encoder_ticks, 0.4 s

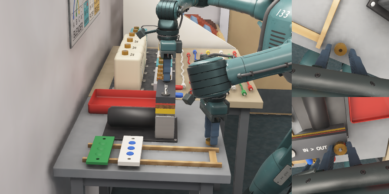R joints 98 34 -95 107 -84 87 68, 427 -107 161, 0 0 -100, 6 -100 0, 29. L joints 82 25 -107 125 -108 78 116, 290 55 24, 0 0 -100, 23 -97 0, 42. Torso joints 394. Base. Camera 432 1359 626, 4 -94 -35, -100 -5 1
3158,2438,962,3260,1091,3037,2824,29,2978,2335,832,3467,817,2933,3368,42,394,0,0,2048

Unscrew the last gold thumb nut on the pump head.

3146,2438,976,3259,1083,3049,2277,0,3044,2352,889,3506,910,2971,3270,39,394,0,0,2048
